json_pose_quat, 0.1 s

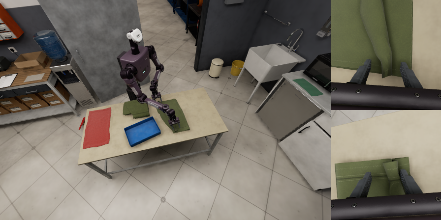R 615 -318 37, 36 -16 -92, -79 -58 -21, 60. L 278 -53 37, 30 -7 -95, -79 -58 -21, 60. Base. Camera 860 -1035 1329, -28 55 -79, 91 40 -4
{"right": {"position": [0.615, -0.318, 0.037], "rotation": [0.013, -0.865, 0.458, -0.202], "gripper": 0.060}, "left": {"position": [0.278, -0.053, 0.037], "rotation": [0.038, -0.874, 0.459, -0.153], "gripper": 0.060}, "base": [0.000, 0.000, 0.000]}

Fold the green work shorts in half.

{"right": {"position": [0.611, -0.320, 0.042], "rotation": [0.008, -0.867, 0.458, -0.197]}, "left": {"position": [0.276, -0.057, 0.042], "rotation": [0.031, -0.876, 0.458, -0.149]}}
